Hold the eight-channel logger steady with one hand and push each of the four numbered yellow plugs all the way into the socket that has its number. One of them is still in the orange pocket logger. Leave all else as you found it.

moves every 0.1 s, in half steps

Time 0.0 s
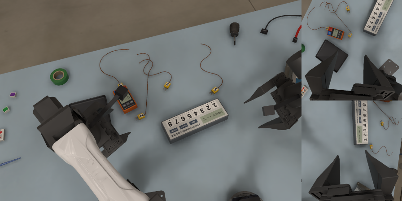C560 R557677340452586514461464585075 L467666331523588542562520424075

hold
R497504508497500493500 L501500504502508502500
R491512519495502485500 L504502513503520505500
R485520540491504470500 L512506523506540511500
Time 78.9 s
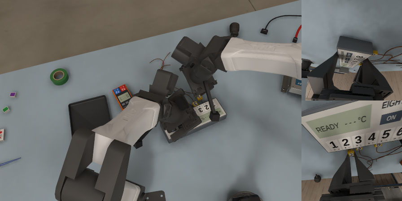C560 R523699369489595531405498470015 L506700340550584520458503591070

R499488494
R500488490501500504500 L486524475488498508500
R500490488
R506492481498498502500 L485522481490498508500
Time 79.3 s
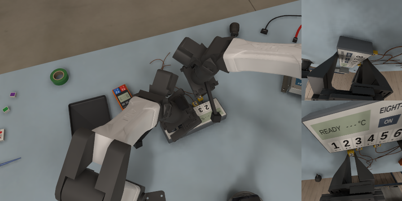C560 R524699367488594531405498470015 L506700340550584521458503591070

R510494477496498499500 L484520487493496507500
R510496477494498499500 L483518493495494507500
R515500472493498495500 L484516497497494508500
R518510469489498492500 L484514501
R522522465488498490500 L483512505499494508500
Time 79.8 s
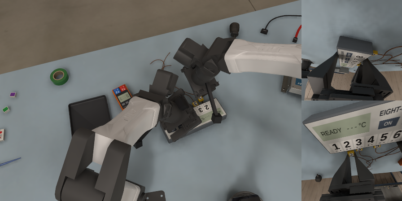C560 R524699367488594531405498470015 L505700341550584521457503590070

R525530462486498487500 L482512509501492508500
R530536459484498485500 L482512511
R530534459482496485500 L481510515503490509500
R532536457483496483500 L481510517
R535536453481496482500 L479510516504490509500
R535534451 L478508518
R533520451482496487500
R529508450484496489500
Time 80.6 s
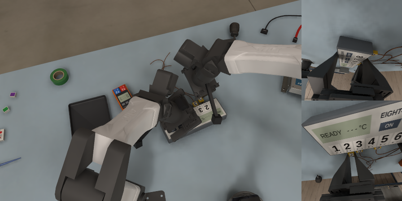C560 R525700366488594530405497470015 L505700341550584521457503590070

R529506450
hold
R529506454
hold
R529506452 L478510518504488511500
R539506440484496485500 L471512523506486513500
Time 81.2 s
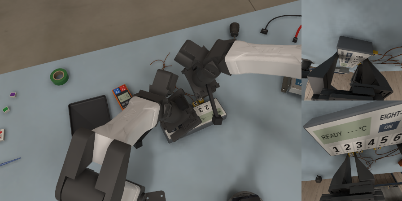C560 R525700366488594530405497470015 L505700341550584521457503590070

R552510426482494478500 L464516530509482516500
R563520408472492473500 L456514543513476521500
R574530391461490467500 L447510556518472524500
R582526383453490467500 L441508567522468526500
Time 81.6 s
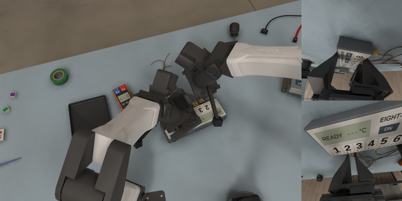C560 R526700365488594532405498470015 L505700341550584522457503590070

R594522373447490468500 L433506577525462529500
R612532343434486458500 L418502595532454534500
R629540312421484443500 L400496616542444540500
R653536284407482430500 L379486639551434546500
R671530259396482420500 L362478658558424549500
R678524247393484416500 L352474666562418552500
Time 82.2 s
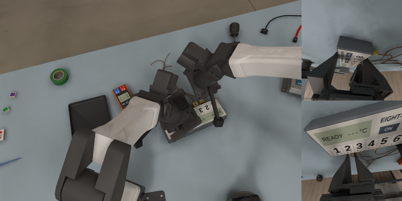C560 R526700364488594532405498469015 L505700342549584523456502590070

R678522244392488413500 L349472670563416554500
R671522252395490416500 L354474665563420554500
R659522271404490424500 L362478656560426551500
R632516306420488439500 L381486629551438546500
R601508347437488454500 L405498597540452538500
R565500398458490472500 L435506557524470527500
R532490449480494488500 L462514520509486518500
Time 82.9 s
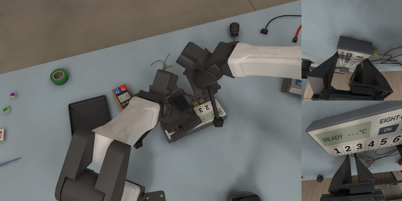C560 R525700365487594532404497471015 L505700341550584521457503590070

R507480483494498499500 L479518490498496510500
R492470511507500507500 L492520468489504504500
R486466520510500510500 L495520462487506504500
R486464524512500510500 L493522458485506503500
R484464523
R482464521512500510500
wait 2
R502496486498496498500 L482520487492496509500
R523522449484492485500 L469518515501486514500
R555534406465488471500 L453514548512474523500
R590542362447486456500 L433508581525462529500
R619540324431482445500 L409498612538448537500
R648538289415480432500 L385490640549436545500
R671530259400480421500 L361478664558422551500
R690522235390482411500 L341470681567412557500
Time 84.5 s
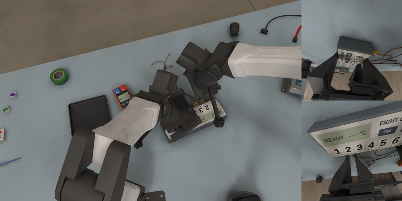C560 R527700363489595529405499468015 L505700342549584523455502589070

R690516237390488409500 L334466688571408557500
R680510244394492412500 L337466684
R659508273406494424500 L353472663563424554500
R632504306422492439500 L374482638556436549500
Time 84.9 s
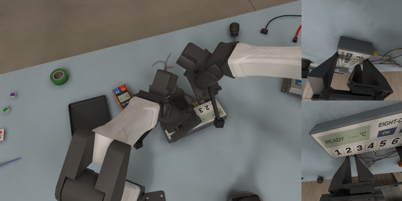C560 R526700364487594531404497471015 L505700341550584521456504590070

R613506333432488449500 L389490618549446545500
R599508355441486457500 L404498603542454540500
R597508359443486457500 L407500599540456540500
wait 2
R585506377450488463500 L415504588534460535500
R571504399459490470500 L426506572529466532500
R544496435475492481500 L448510541516478523500
R519484473491496494500 L468514510505492515500
R502474502504498503500 L482514489498500510500
R488464524512502510500 L491516470491506504500
R484460532514502511500 L495516462487508504500
R481460535516502513500 L495518460487508504500
R480458533
R480458533518502513500
L491518462
R480460533
R480462531516502513500 L492516464
R486470520510500510500 L494508479491502503500
R491480504505498505510 L493500495498498502510
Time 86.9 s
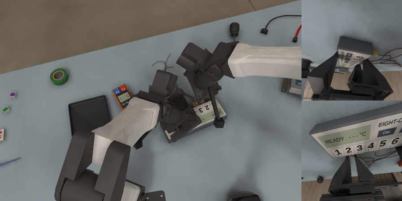C560 R526700364487594531404497471016 L506700340551583521457504590070

R499490496502496502506 L495494505502498500500
R504498491498496500500 L498488512506498499500
R501496492
R499488494500498502500 L499486508504498499500
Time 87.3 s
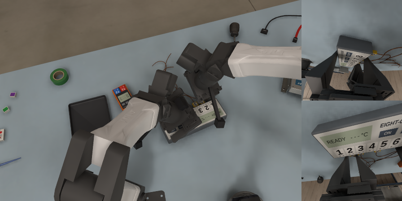C560 R526700364488594531405497470021 L505699341551583522456503590075

R494468499501498504500 L499478506
R493446503503498507500 L497462504502500500500
R501424506503500507500 L493438503502502498500
R517408509503500507540 L486418499
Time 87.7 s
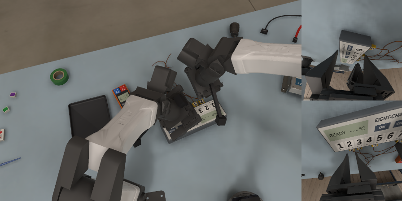C560 R527693364487594531404496471021 L504693340551583522457503590075

R547408500500500502540 L465410494505504497500
R572418493498500500540 L445412488
R573436489498500500524 L441428487502500498500
R559458488 L453448490
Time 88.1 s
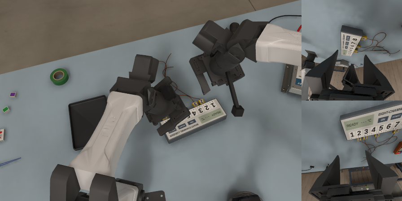C560 R536681364486594531404496471075 L496681339551583522457502590075

R537480488 L473468493
R522492492
hold
L500488502
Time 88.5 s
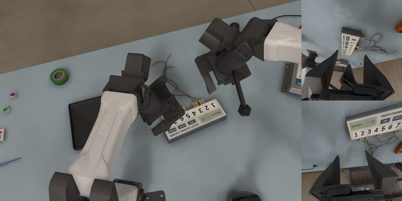C560 R539680363487594531404496471075 L494679338551583522457503590075

hold
hold
hold
hold
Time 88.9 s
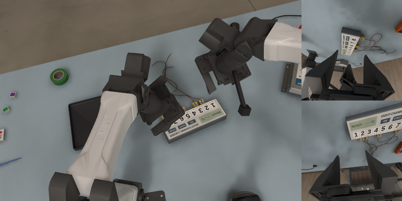C560 R539680363487594531404496471075 L493679338551583522457503590075

hold
hold
hold
hold
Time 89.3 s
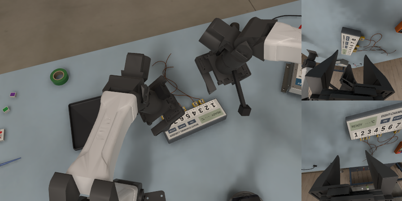C560 R539680363487594531404496471075 L493679338551583522457503590075

done
